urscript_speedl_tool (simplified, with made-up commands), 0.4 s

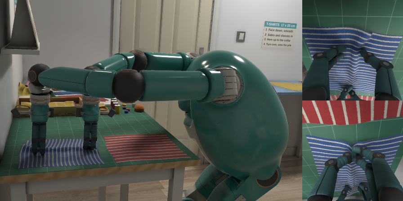R -187 397 1016, -3 100 -3, 29 -2 -96, 0, tips 0 2 143, 12 6 143, -12 -3 145. L -338 394 974, -3 100 -2, -28 1 96, 36, tips 0 28 146, 12 -23 147, -12 -29 147. Base. Camera 412, 1 22 98, 100 -6 0

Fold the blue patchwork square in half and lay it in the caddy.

right: speedl(in_tool([0.000, 0.000, 0.000, 0.00, 0.00, 0.00]), a=5)
right: rq_move(255)
right: set_thumb([0.000, 0.000, 0.000])
right: set_index([0.000, 0.000, 0.000])
right: set_middle([0.000, 0.000, 0.000])
left: speedl(in_tool([0.000, 0.000, 0.000, 0.00, 0.00, 0.00]), a=5)
left: rq_move(214)
left: set_thumb([0.000, -0.013, 0.000])
left: set_index([0.000, 0.014, 0.000])
left: set_middle([0.000, 0.011, 0.000])
set_base([0.000, 0.000, 0.000])
